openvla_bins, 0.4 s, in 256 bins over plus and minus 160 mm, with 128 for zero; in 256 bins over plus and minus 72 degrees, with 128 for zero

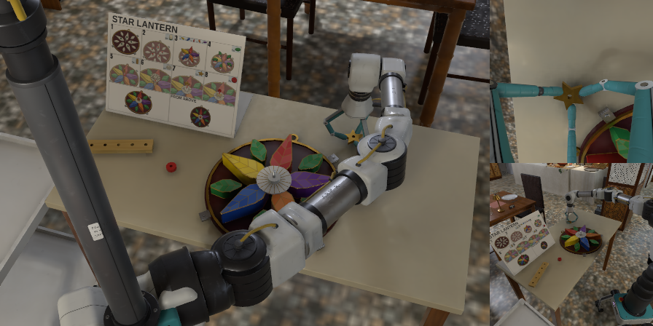R 312 -56 1712, 4 62 78, -64 62 -46, 31, tips 0 -23 167, 18 12 166, -18 12 166. Base. Camera 1304, -4 -63 -78

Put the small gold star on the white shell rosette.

71 141 78 128 133 134 24 128 128 128 129 127 129 128 128 128 128 128 128
